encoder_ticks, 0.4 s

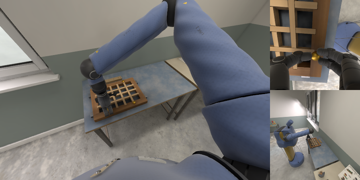R joints 108 1 -110 122 -64 5 10, 493 157 60, 1 1 -100, -95 -32 -2, 14, tips 0 -20 158, 15 14 160, -15 20 160. Torso joints 629. Base. Head -5 47. Camera 135 -8 644, 67 -6 -74, -8 -100 0
3282,2063,797,3432,1319,2102,2158,14,0,-20,158,15,14,160,-15,20,160,629,0,0,2048,1993,2585

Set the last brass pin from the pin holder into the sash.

3281,2061,794,3434,1322,2103,2162,0,0,-18,157,15,11,158,-15,16,158,629,0,0,2048,1993,2585
